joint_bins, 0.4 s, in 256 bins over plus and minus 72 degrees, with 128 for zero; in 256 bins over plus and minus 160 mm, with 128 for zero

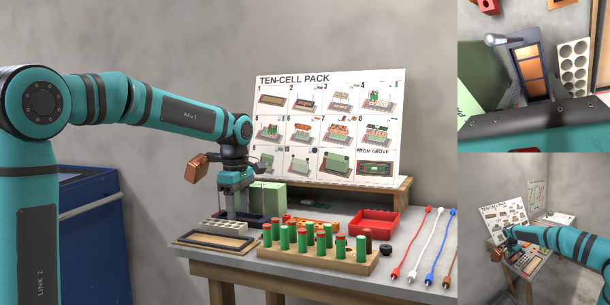R joints -29 1 106 0 72 -97, 584 289 23, 0 0 -100, -81 -59 0, 56. Base. Camera 140 -806 412, 36 91 -19, 92 -38 -7

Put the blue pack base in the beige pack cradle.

129 124 125 128 135 127 108 128 128 128
